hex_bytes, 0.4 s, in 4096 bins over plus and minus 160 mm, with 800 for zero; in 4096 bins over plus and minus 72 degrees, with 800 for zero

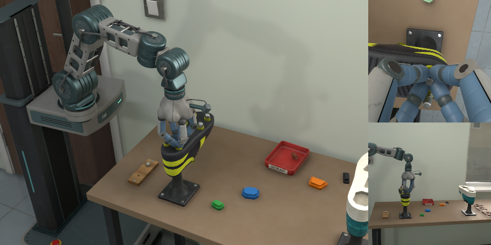R -68 928 1288, 0 100 0, -94 0 -35, 7, tips 0 -13 156, 12 0 157, 0 13 156, -13 0 157. Base. Camera 1157, -3 56 83, 100 5 0

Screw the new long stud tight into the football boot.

80C7FB8017FE7FAB7EFFF8006BF8D49EE8009818009D196060D800980800800800
